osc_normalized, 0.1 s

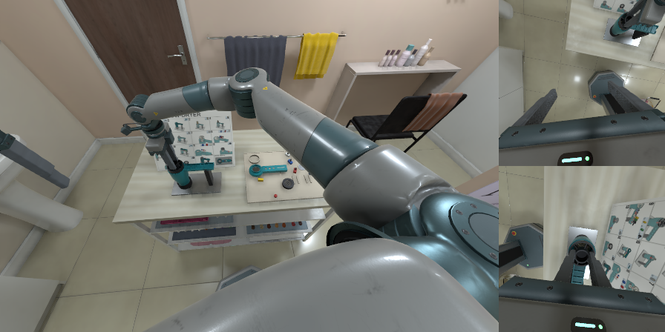R 667 87 1020, 0 0 -100, 94 -33 0, 33. L 463 330 1275, 0 0 -100, 0 -100 0, 128. Base. Head -24 52. Camera 125 -28 1576, 56 -25 -79, -40 -91 0

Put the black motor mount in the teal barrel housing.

[0.000, 0.002, -0.014, 0.000, 0.000, 0.000, 1.00, 0.000, 0.000, 0.000, 0.000, 0.000, 0.000, -1.00, 0.000, 0.000, 0.000, 0.000, 0.000]
